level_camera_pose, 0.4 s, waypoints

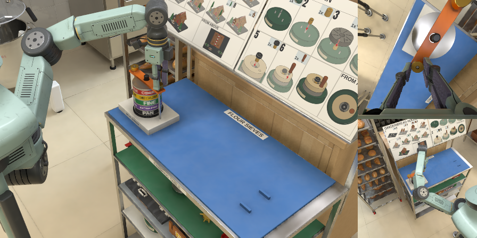R -66 767 1150, 0 100 0, 37 0 93, 27. Camera 962, 0 63 78, 100 0 0
R483692538500600500537500593027

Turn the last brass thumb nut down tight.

R483692538500600500577500564000
